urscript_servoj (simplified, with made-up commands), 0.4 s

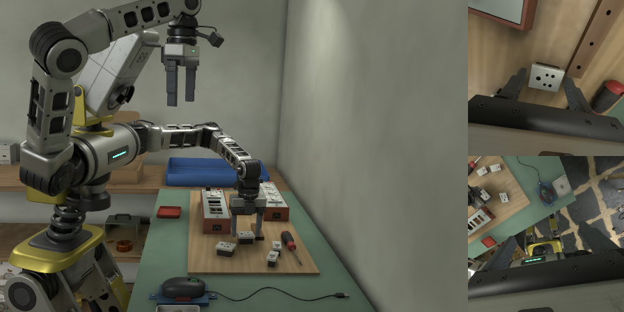R joints 162 21 -118 78 -27 109 -129, 323 -110 1291, 0 0 -100, 0 -100 0, 110. L joints 88 55 -100 106 -94 79 -16, 426 246 843, -1 0 -100, 93 38 -1, 67. Torso joints 366. Base. Camera 660 -1086 1390, -20 95 -22, 97 22 5
right: servoj([2.8237, 0.3579, -2.0644, 1.3538, -0.4770, 1.9105, -2.2551])
right: rq_move(0)
left: servoj([1.5305, 0.9616, -1.7455, 1.8535, -1.6475, 1.3805, -0.2811])
left: rq_move(100)
set_torso([0.366])
set_base([0.000, 0.000, 0.0000])

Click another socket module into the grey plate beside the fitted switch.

left: servoj([1.5298, 0.9617, -1.7453, 1.8539, -1.6489, 1.3797, -0.2808])
left: rq_move(156)
